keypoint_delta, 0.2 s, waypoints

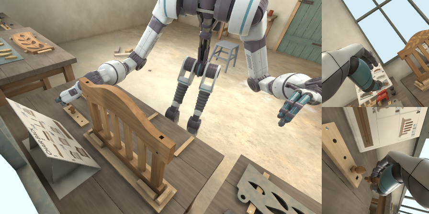R -514 669 810, -57 65 51, -67 0 -74, 18, tips 22 38 153, 34 75 155, 9 77 154. L 476 402 445, -59 63 -51, 50 77 39, 51, tips 21 -22 153, 33 -94 154, 9 -94 155. Base. Camera 1465, 5 65 76, 100 -7 0

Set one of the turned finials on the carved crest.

R500496500491499490510499512t501511497i499495498m499494498 L500500500498497498502503502t500500500i500500500m500500500 B500500500
